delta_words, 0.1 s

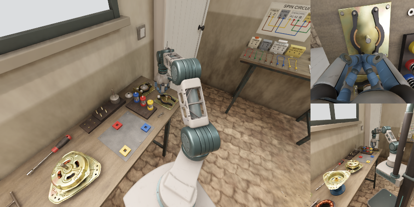R 47 629 714, 0 100 0, -100 0 -4, 1, tips 0 -10 159, 11 0 160, 0 11 159, -12 0 159. Base. Camera 1533, 0 73 69, 100 0 0

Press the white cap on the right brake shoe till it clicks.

R down 3 close 1t500514492i479500488m500481489r519500489 B500500500
